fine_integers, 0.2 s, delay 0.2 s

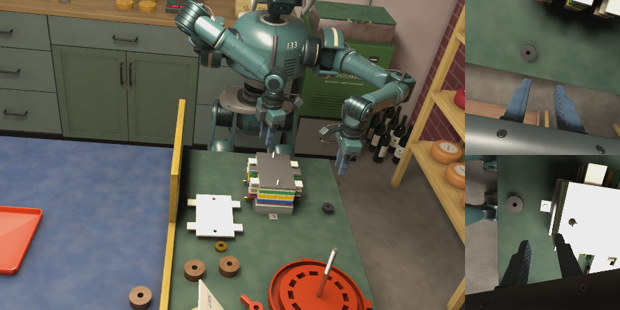R 404 -22 147, 1 1 -100, 93 36 1, 33. L 535 194 151, 1 1 -100, -100 0 -1, 32. Base. Camera 1625 -255 989, -80 9 -60, 3 99 11
40350,-2153,14721,17694,25943,171,3273,53530,19440,15086,-22156,22117,52,3231,0,0,0

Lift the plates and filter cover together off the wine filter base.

48690,-5379,14779,21162,23221,164,3273,52211,12566,14801,-22157,22128,58,3176,13,-6,-1
